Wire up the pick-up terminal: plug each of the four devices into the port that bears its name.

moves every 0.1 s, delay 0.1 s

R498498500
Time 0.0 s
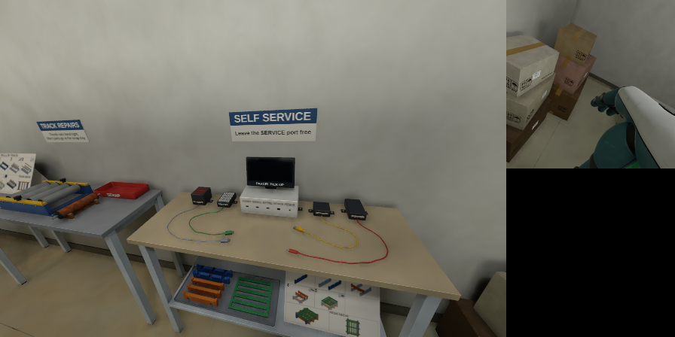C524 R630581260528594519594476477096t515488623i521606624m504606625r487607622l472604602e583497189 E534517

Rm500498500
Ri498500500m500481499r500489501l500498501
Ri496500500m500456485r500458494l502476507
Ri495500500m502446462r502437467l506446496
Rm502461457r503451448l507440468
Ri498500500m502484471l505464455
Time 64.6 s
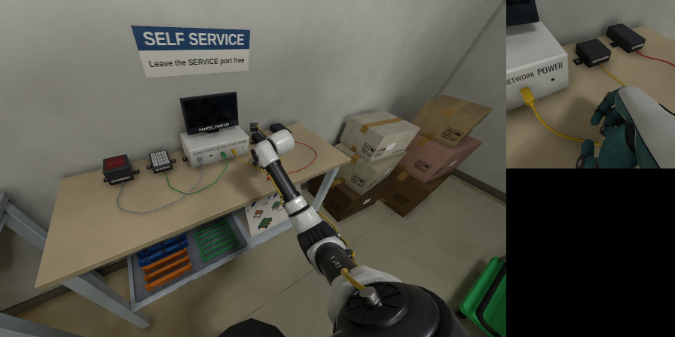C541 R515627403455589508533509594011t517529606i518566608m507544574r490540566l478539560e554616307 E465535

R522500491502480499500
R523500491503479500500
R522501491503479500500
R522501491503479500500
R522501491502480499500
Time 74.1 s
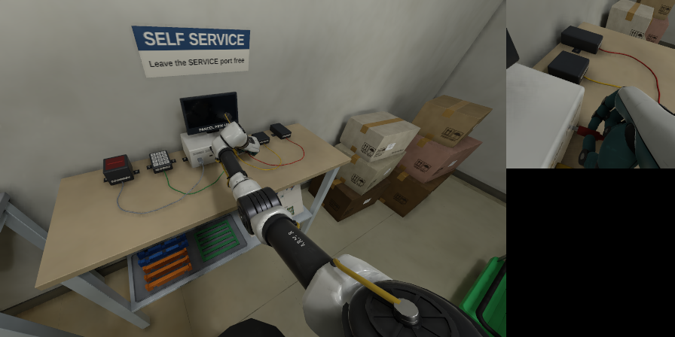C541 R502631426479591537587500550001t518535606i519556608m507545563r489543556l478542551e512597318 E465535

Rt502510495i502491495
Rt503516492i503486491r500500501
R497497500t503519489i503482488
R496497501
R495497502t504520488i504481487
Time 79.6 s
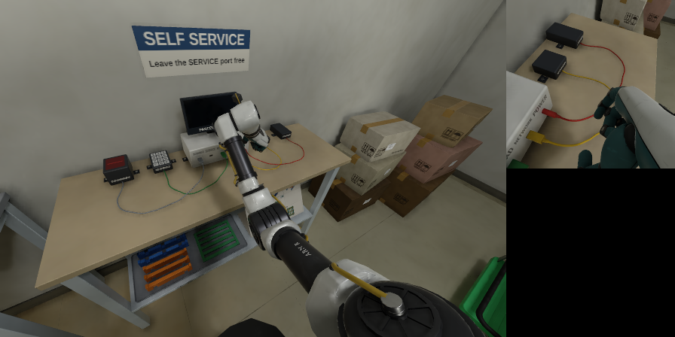C541 R505609404465589529585517549030t516516607i516578608m506543574r490540566l478539560e520607314 E465535

hold
hold
hold
hold
hold
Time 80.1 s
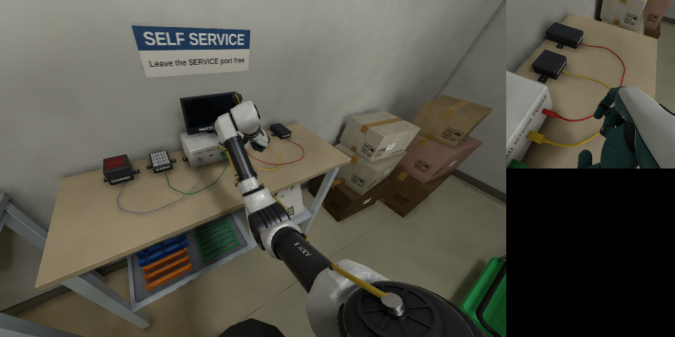C541 R505609404465589529585517549030t516516607i516578608m506543574r490540566l478539560e520607314 E465535

done
